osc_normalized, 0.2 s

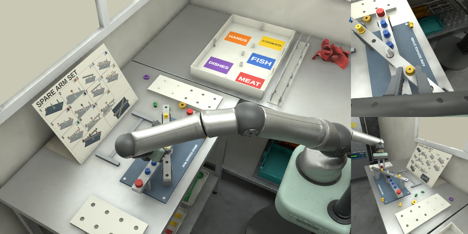R 554 254 125, -18 -67 -72, -97 26 0, 22. Camera 168 891 1089, 32 -60 -73, -88 -48 0

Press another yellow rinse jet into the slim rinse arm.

[-0.012, -0.043, 0.109, 0.009, -0.002, 0.000, 0.60]
